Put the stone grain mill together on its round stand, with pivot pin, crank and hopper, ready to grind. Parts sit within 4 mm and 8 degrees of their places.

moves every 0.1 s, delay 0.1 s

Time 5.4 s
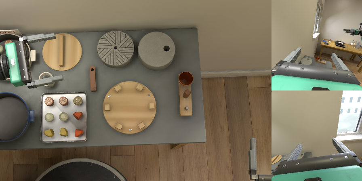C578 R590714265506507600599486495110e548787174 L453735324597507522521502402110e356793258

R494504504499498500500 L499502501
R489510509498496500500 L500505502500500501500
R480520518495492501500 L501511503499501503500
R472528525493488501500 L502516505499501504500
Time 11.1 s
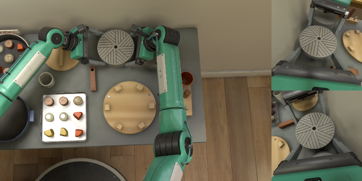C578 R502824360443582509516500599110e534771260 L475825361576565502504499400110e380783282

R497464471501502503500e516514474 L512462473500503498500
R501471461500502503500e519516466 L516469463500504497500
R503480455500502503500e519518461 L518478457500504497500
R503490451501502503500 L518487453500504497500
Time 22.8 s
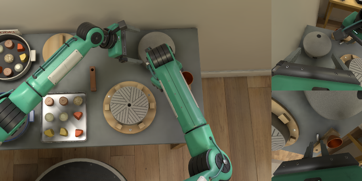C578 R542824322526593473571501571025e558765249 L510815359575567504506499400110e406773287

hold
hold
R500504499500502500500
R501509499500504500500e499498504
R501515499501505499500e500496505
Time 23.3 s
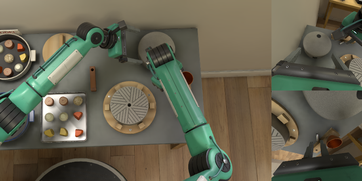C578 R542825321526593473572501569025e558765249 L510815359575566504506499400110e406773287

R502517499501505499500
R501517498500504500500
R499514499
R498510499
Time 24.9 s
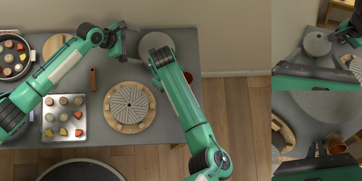C578 R543827321524593473576499565011e561761249 L510815359575566504506499400110e406773287

R492478496511496510500
R489484495513495513500
R487487495513494514500
R485489494513494514500
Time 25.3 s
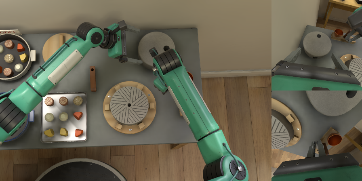C578 R540819320511599489571500570011e570759239 L510815359575566504506499400110e406773287

R484490494513495514500
R483491494513495515500
R482493493512495515500
R481494492512494515500
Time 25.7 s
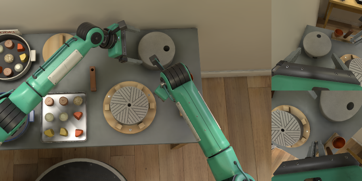C578 R533815318490599509565500576011e576760227 L510815359575566504506499400110e406773287

R481494492512494516500
R481494493512495516500
R480495493511495516500
R480496492511495516500
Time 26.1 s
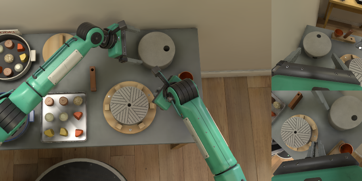C578 R525813315467591524559500581011e579761215 L510815359575566504506499400110e406773287

R480496492510494516500
R481497492510494516500
R481497492510495517500
R481497492510495517500
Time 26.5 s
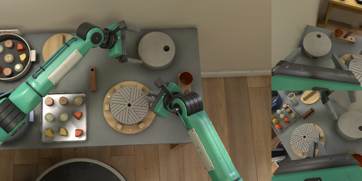C578 R517813312445577533551500586011e579763206 L510815359575566504506499400110e406773287

R481497492509495517500
R481498491508494517500
R481498491508494517500e482522487
R483498492508495515500
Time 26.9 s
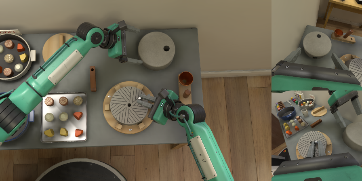C578 R510812309425556536544501590011e574770200 L510815359575566504506499400110e406773287

R484499492506496513500
R485499493504497509500
R487500494502498506500
R492500496501499503500
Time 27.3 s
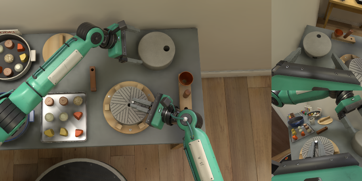C578 R503812306415539536539501592011e568776196 L510815359575566504506499400110e406773287

hold
R499499499
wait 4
R498499499
hold
hold
hold
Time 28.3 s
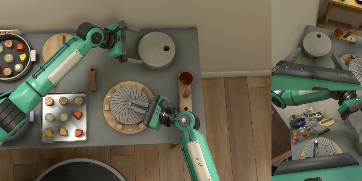C578 R502812306414537535538501592011e568776196 L510815359575566504506499400110e406773287

R497503502501500499500
R496507504502500498500
R496509503
R498511500
R499511499
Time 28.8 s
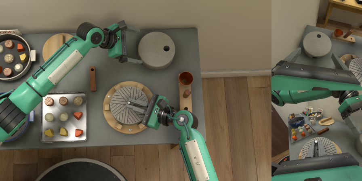C578 R501816307415538536538499592011e566778197 L510815359575566504506499400110e406773287

R499511499
R499510500
R499506499
R499503499
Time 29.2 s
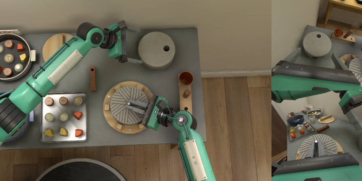C578 R501820307415538536538499592011e564779197 L510815359575566504506499400110e406773287

hold
hold
R499501499500500499519
hold
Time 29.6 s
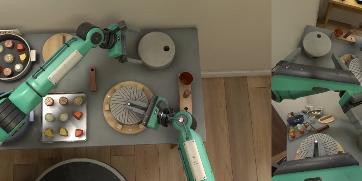C578 R501820307415538536538498592013e564780197 L510815359575566504506499400110e406773287

hold
hold
R499500499
R499495499
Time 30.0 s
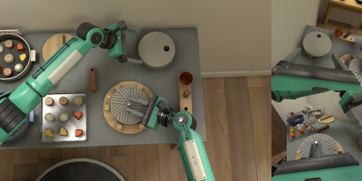C578 R501820307415538536538498592030e564780197 L510815359575566504506499400110e406773287

R501489500
R510488503499500498500
R519490508499500496540
R528494521497499492540
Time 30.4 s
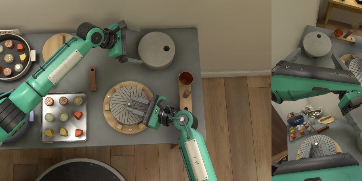C578 R504817308415540536538499592030e567777199 L510815359575566504506499400110e406773287

R534496533495499489540
R536497541495499487540
R534498542495499486539
R532498543495499486500
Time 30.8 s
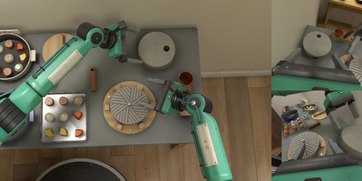C578 R519816322422555531537499593102e571770215 L510815359575567504506499400110e406773287

R532498545495499485500
R531498545495499485500
R530498544495499486500
R527498540496499488500
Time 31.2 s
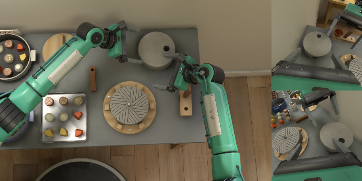C578 R533815341435571525535499594110e568763237 L510815359575567504506499400110e406773287

R522498534497500490500
R515498523498500493500
R509498513
R504499505
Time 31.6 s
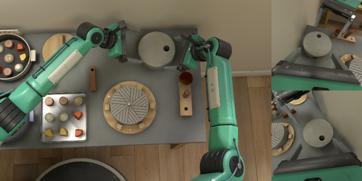C578 R542815354443580521534499594110e564757250 L510815359575566504506499400110e406774287

R500499501
hold
hold
R497506498 L501506499
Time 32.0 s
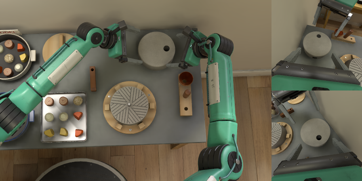C578 R543815355444580521534499594110e563757251 L510815359575566504506499400110e406774287

R497515498 L503516499
R497526498500501500500 L504527499
R497532499 L503533500
R497528499 L500528499501499500500
